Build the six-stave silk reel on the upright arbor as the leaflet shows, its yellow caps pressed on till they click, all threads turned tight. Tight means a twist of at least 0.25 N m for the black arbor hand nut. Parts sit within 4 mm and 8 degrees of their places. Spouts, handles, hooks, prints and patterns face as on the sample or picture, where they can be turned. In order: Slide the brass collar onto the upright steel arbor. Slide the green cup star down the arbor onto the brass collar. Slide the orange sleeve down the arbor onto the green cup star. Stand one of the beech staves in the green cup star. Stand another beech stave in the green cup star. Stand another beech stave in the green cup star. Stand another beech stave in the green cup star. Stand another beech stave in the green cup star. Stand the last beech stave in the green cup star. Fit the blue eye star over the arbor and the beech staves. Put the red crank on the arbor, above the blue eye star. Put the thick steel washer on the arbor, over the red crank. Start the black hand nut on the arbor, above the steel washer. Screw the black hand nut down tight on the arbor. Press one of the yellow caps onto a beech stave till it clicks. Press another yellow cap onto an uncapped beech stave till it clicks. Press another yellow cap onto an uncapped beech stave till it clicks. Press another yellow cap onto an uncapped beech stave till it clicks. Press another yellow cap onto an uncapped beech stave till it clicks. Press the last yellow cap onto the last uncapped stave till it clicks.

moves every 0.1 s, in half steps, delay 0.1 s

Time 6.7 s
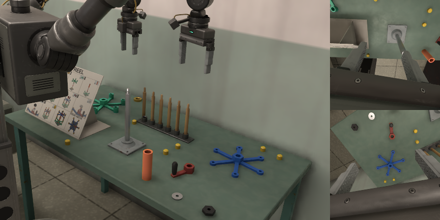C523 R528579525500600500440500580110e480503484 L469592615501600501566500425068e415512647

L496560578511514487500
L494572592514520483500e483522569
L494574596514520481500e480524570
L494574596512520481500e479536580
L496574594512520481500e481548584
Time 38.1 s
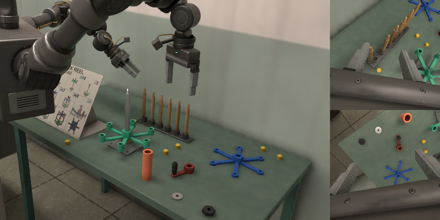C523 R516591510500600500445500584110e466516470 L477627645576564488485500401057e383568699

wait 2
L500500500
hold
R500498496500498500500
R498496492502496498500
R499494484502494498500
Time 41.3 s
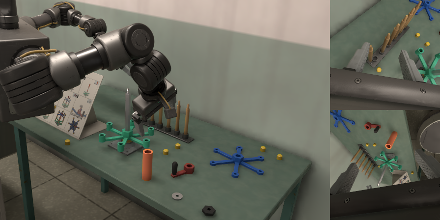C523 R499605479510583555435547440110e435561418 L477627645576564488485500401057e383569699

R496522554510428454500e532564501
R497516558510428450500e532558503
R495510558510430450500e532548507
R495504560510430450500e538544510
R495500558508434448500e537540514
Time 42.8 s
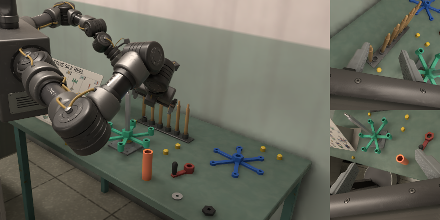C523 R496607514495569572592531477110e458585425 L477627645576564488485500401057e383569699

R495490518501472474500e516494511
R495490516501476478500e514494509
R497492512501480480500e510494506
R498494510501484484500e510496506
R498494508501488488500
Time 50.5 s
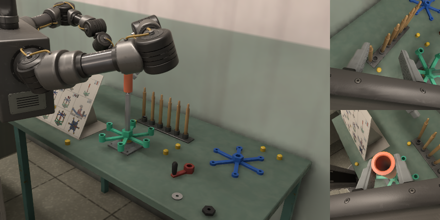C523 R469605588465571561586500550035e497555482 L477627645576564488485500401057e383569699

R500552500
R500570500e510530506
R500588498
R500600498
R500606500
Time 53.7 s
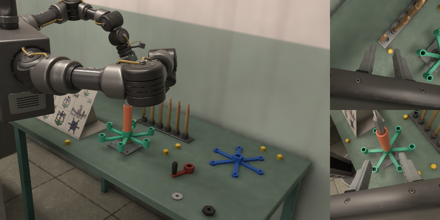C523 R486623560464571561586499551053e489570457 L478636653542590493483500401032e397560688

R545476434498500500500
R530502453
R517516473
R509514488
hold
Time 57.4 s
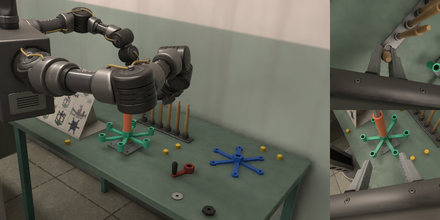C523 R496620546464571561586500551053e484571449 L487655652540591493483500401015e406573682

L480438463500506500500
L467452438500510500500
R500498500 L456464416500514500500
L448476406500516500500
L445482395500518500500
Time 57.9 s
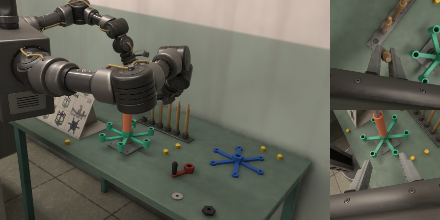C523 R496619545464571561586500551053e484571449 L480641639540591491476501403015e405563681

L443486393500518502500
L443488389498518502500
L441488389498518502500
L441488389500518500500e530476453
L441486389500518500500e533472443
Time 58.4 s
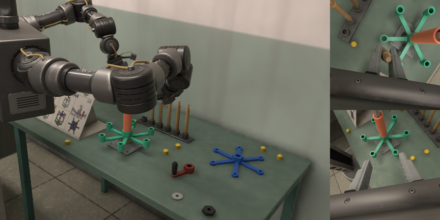C523 R496619545464571561586500551053e484571450 L466638613538591485462500407015e409559675

L443486389500518500500e535472438
L441488389500520502500e535476432
L443490393500518502500e535476426
L443494395500518500500
L452504412498514500500
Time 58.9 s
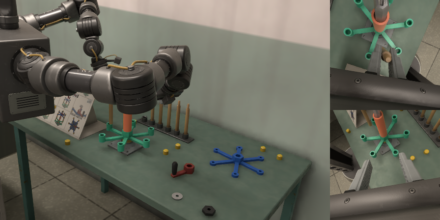C523 R496619545464571561586500551053e484571450 L452635586535592480449500414015e418553659

L465520436498510500500
L481526467498506502500
L493518488500504500500
hold
L498500500
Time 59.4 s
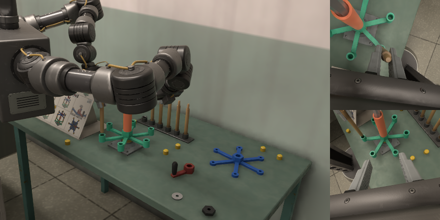C523 R496619546464571561586500551053e484571450 L447639575533591477443500418015e423554648

hold
L498500500
L500510500
L500522500
L500528498
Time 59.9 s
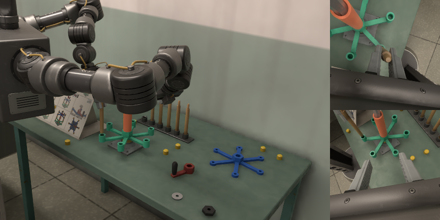C523 R496619545464571561586500551053e484571449 L446640575533591477443500418015e423554648

L500530500
L498530500
L498528500
L498516500
hold
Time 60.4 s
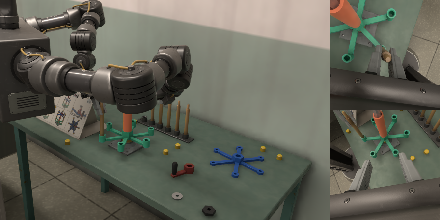C523 R496619545464571561586500551053e484571449 L446647575534591477443500418015e426560647

hold
R500500500500500500479 L500500500500500500514
hold
hold
hold
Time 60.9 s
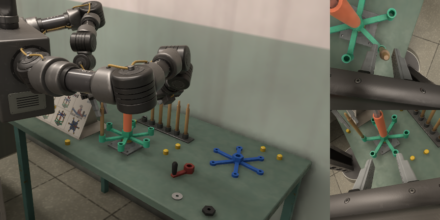C523 R496619545464571561586500551036e484571450 L446647575534591477443501418029e426561647

R502500504 L498496502
R515504521496502498500 L492478508
R534510544492504496500e530476547 L483454513
R553516568488506493500e544466578 L475428523
R566520585486508491500e551468600 L470412535
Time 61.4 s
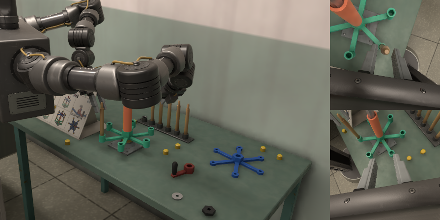C523 R501621550466573559587500550032e487569454 L444642576534591477443501418029e424558648

R574524595484510491500e553470617 L474406549
R576526598482510491500 L479408561
R578526598482510491500 L489416576
R578524596482510489500 L496430588500500502500
R578524596482512489500 L506442596e416480590
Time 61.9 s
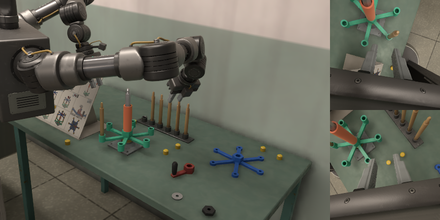C523 R518626573475583551590501543032e499562482 L439620590534591477443501418029e411541662

R578524596482512491500 L509452603e414490588
R574526595482510491500 L511466609
R568530589484508493500 L513476613
R547536572488506493500 L513490615
R526538549492506496500 L513502613
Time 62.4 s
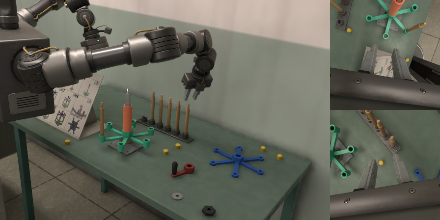C523 R536633595484590540593501536032e501560519 L442611615533591477443500418029e391540683

R511526523 L511516609
L513526607
L511538605e450542544
L511552601e456544538
L508568582
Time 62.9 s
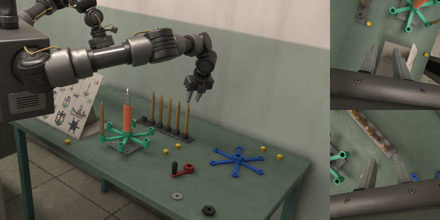C523 R538637599486591538594500534032e500563530 L445616642533591477443500418029e376550697

L507578560
L504572534
L501558516
L500532504
hold
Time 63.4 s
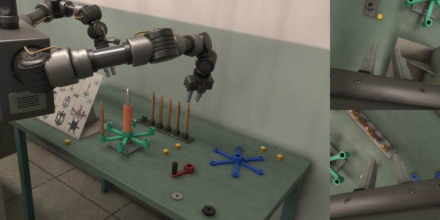C523 R538637600486591538594500534032e500563530 L446632653533591477443500418029e372562702

hold
hold
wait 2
R496522510
R491544518
R489562526
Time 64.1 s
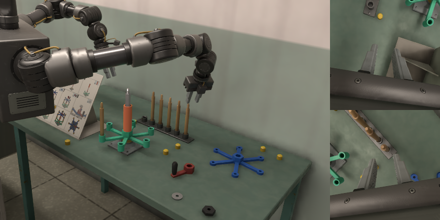C523 R537640601486591538594500535032e500564530 L446633653533591477443500418029e372563703

R491562526
R489562526
R491556524
R493546520
R495534516
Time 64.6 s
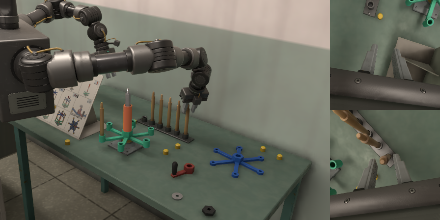C523 R535654607486591538594500534032e500573535 L446633653533591477443500418029e372563703

R498520508
hold
hold
hold
hold
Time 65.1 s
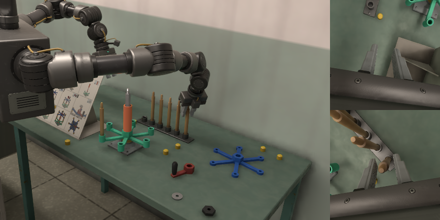C523 R535658608486591538594500534032e499577537 L446633653533591477443500418029e372563703

R500500500500500500468
hold
hold
hold
R498496500
R498476500
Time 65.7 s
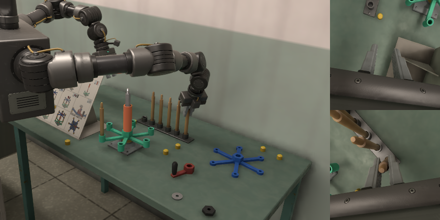C523 R535658608486591538594500534014e499577537 L446633653533591477443500418029e372563703

R498454498500498500500
R492436494500496500500
R479436485500492500500
R455444470500484500500
R436456455500474500500
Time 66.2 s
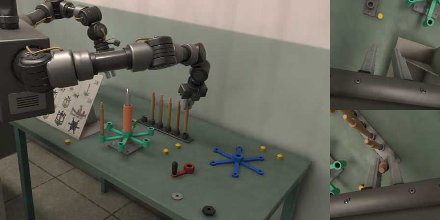C523 R533648607485591538593500537014e500569534 L446633653533591477443500418029e372563703

R419470442500468502500
R407478436500462502500
R399484431500460502500
R397486429500460500500
R397488429500460502500
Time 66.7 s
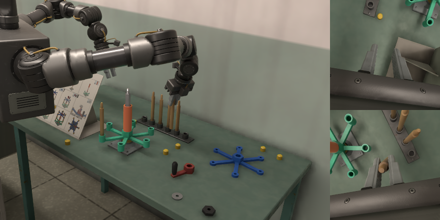C523 R514640594476591533580499560014e502561516 L446633653533591477443500418029e372563703

R397488427498460502500
R397486429498458502500
R397488427500458502500e490478450
R399488429500458502500
R397488427500460502500
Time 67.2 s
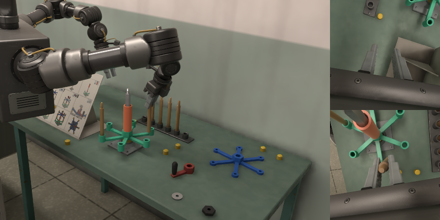C523 R490637577467592523556499583014e501556500 L446633653533591477443500418029e372563703

R401490429498460502500
R409498434498462502500
R430514451498472502500
R453526468500482502500
R479522485
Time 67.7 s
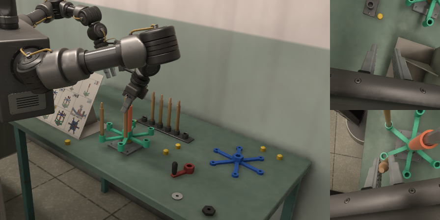C523 R467636561462592512529500596014e499554492 L446633653533591477443500418029e372563703

hold
hold
hold
R498510502
R498522502e504506510
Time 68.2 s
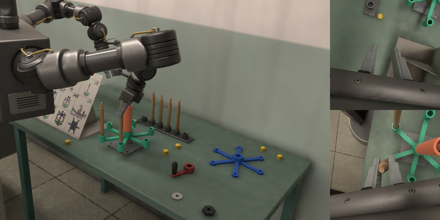C523 R465639559460591510526500597014e499556492 L446633653533591477443500418029e372563703

R498530502
R500530500
R498530500
R498526500
R500518500500502498500
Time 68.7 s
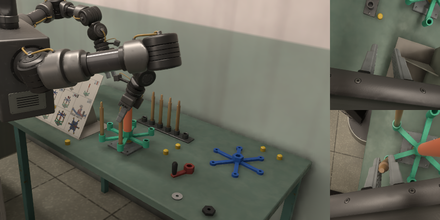C523 R464645559460591510526500597014e501559494 L446633653533591477443500418029e372563703

hold
hold
hold
hold
hold
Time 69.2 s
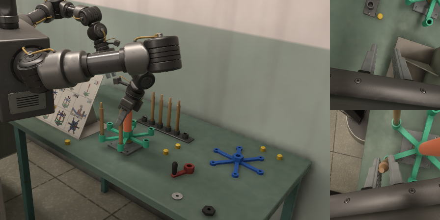C523 R464648559461592511527500596014e501561494 L446633653533591477443500418029e372563703

hold
hold
hold
hold
hold
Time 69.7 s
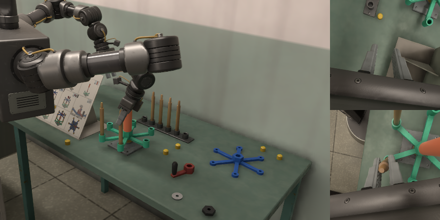C523 R464648559461592511527500596014e501561494 L446633653533591477443500418029e372563703

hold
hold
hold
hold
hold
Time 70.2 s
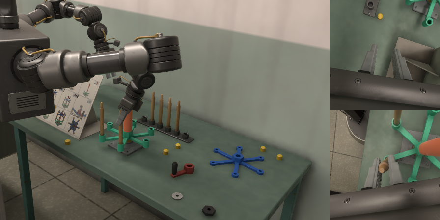C523 R464648559461592511527500596014e501561494 L446633653533591477443500418029e372563703

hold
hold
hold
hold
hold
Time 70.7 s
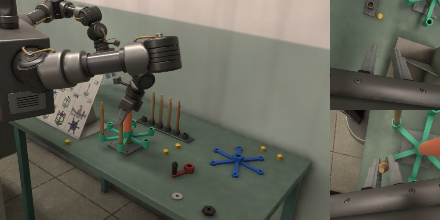C523 R464648559461592511527500596014e501561494 L446633653533591477443500418029e372563703

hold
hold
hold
R498500500500500500515 L500500500500500500503
hold
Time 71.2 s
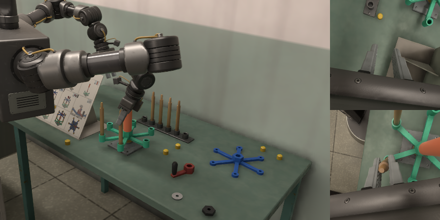C523 R464648559461592511527500596014e501561494 L446633653533591477443500418029e372563703

hold
hold
R506490498 L510500496500502500500
R520470493500502500500 L530500491502506502500
R545454486500510500500 L557500487504512506500
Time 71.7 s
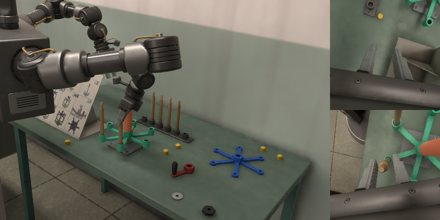C523 R464647559461592511526500596029e501560494 L446633653533591477443500418032e373563702

R573456471500524502500 L581500480508516508500
R598464460500534502500 L599500477508520510500
R610468453500540500500 L607498473510522510500
R612468453500542500500e477494435 L607498475510522508500
R610468455500542500500e478492447 L605498477510522508500
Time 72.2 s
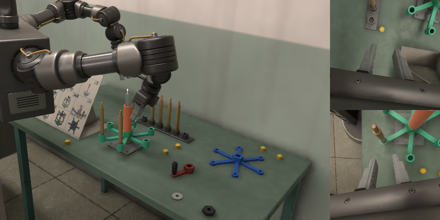C523 R483638552463591518545500589029e497558479 L466633648523595477432499427032e394560690

R610470457500542498500 L605500479510522508500
R610474457498540498500 L601506477512520507500
R598488458498536500500 L589516478510518504500
R571508469500526500500 L563526483508512502500
R541520484500514498500 L535526490
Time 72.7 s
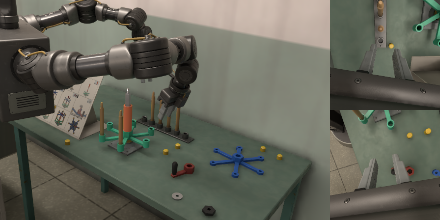C523 R509631542471591529572500569029e493557470 L490634643513597482420500440032e419558661

R516516497498506498500 L512516499502502500500
L502504502
hold
hold
hold
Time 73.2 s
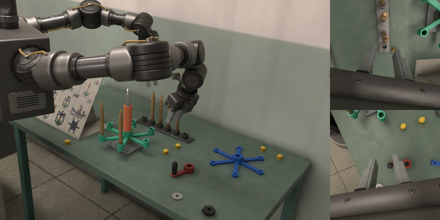C523 R514634540474591531577500564029e494559469 L494638642512598483418500442032e423561653

hold
hold
L502522498
R500498500 L504544494
L506562490
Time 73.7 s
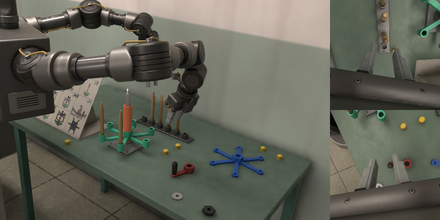C523 R514634540474592531577500564029e494559469 L495639641512598483418500442032e424562653

L508562490
L506562490
L504556492
L504546492
L504534494
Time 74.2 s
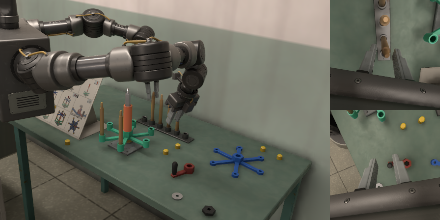C523 R514634540474592531577500564029e494559469 L496653639512598483418500442032e426571651

L502518496
hold
L500500500
hold
hold
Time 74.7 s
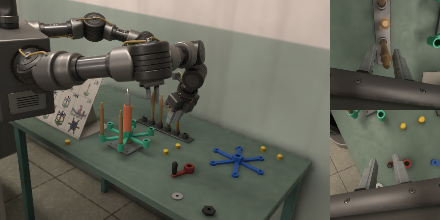C523 R514634540474592531577500564029e494559469 L497658638512598483418500442032e427575650

L500500502500500500468
hold
hold
hold
hold
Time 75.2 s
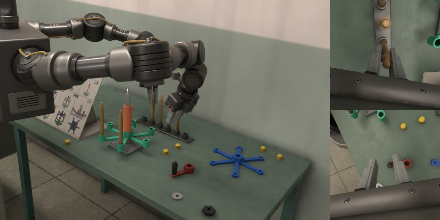C523 R514634540474592531577500564029e494559469 L497658638512598483418500442015e427575650

hold
L500488500
L500466500
L496444496
L486434489
L469438477
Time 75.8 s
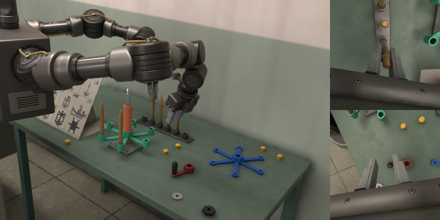C523 R514634540474591531577500564029e494559469 L497651638512598483419500442015e426571650

L450448462
L430460449
L419468440
L411476434
L407480428
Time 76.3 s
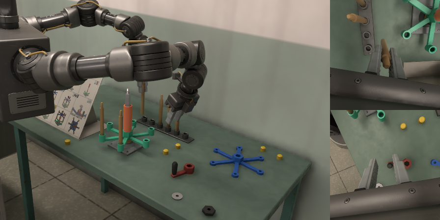C523 R514634540474591531577500564029e494559469 L483640627513598484419501442015e419561662

L405484428
L403484428
L403486428e490486508
L407488430e496484498
L423500440e502492492
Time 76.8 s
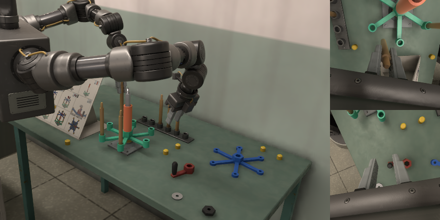C523 R514634540474591531577500564029e494559469 L460636610513598483419501442015e414558668

L444518457
L469526477
L486518489
hold
hold
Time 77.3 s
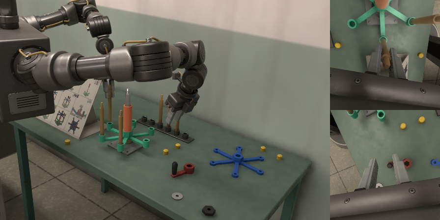C523 R514634540474592531577500564029e494559469 L450639602512598483418500442015e415558667

hold
L500512500
L500524500
L500532500
L500530500
